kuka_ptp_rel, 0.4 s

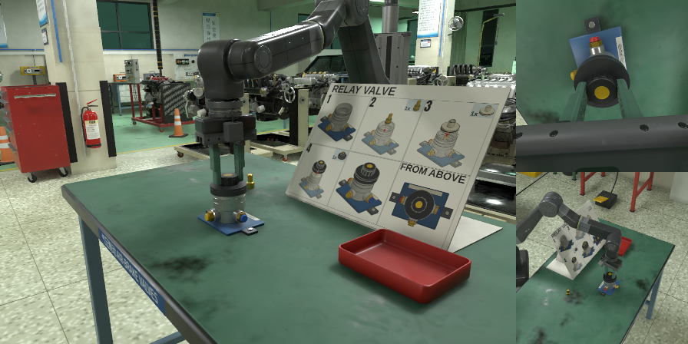R joints 22 50 52 0 78 -67, 630 -305 898, 0 0 -100, -71 71 0, 37. Torso joints 354. Camera 1350 -21 1111, -92 -28 -26, -29 96 -3

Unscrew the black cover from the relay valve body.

PTP_REL {A1 0.04, A2 0.17, A3 -0.34, A4 0.01, A5 0.29, A6 -47.98}
GRIP(0.3)
